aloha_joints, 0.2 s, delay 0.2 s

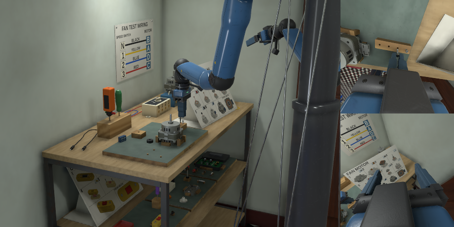R joints -1 -14 144 -1 -65 1, 495 -214 403, 91 0 -42, -1 -100 0, 94. L joints -2 10 85 0 -95 38, 497 204 98, 0 0 -100, 59 -81 0, 8. Torso joints 817. Base. Camera -1265 1230 713, 84 -46 -29, -48 -88 0
[-0.027, 0.169, 1.492, 0.002, -1.660, 0.661, 0.08, -0.010, -0.250, 2.522, -0.015, -1.132, 0.014, 1.00, 0.817, 0.000, 0.000, 0.000]

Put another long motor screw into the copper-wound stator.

[0.009, 0.095, 1.678, 0.001, -1.769, 0.894, 0.00, -0.011, -0.251, 2.523, -0.015, -1.133, 0.015, 1.00, 0.817, 0.000, 0.000, 0.000]
